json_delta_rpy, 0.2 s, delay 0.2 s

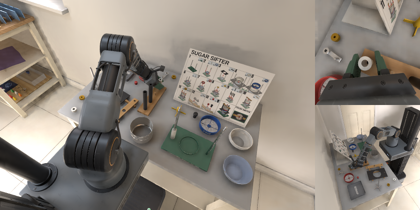R 622 56 50, 35 -62 -70, -87 -49 0, 37. Base. Camera -36 -217 741, 57 25 -78, 45 -89 5

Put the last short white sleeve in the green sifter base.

{"arm": {"grip": 0.00}}
